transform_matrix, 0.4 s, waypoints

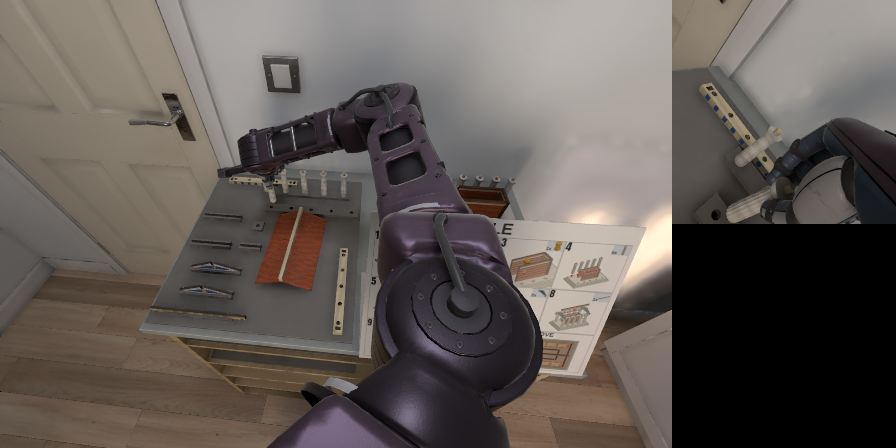R 547 -438 106, 2 -8 -100, 67 -74 7, 9, tips 13 28 105, 20 50 105, 5 50 105, -8 34 53, -18 33 48. Base. Head -56 50. Camera 95 -67 614, 35 -53 -77, -83 -56 0
matrix: 0.745 0.667 0.021 0.547 0.667 -0.742 -0.075 -0.438 -0.034 0.070 -0.997 0.106; gripper: 0.009; thumb: 0.013 0.028 0.105; index: 0.020 0.050 0.105; middle: 0.005 0.050 0.105; ring: -0.008 0.034 0.053; little: -0.018 0.033 0.048
base: 0.000 0.000 0.000
head: -0.981 0.877

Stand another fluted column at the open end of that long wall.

matrix: 0.793 0.609 0.021 0.476 0.608 -0.790 -0.083 -0.490 -0.034 0.078 -0.996 0.129; gripper: 0.000; thumb: 0.013 0.031 0.104; index: 0.020 0.049 0.105; middle: 0.005 0.049 0.105; little: -0.017 0.034 0.048
head: -0.978 0.876
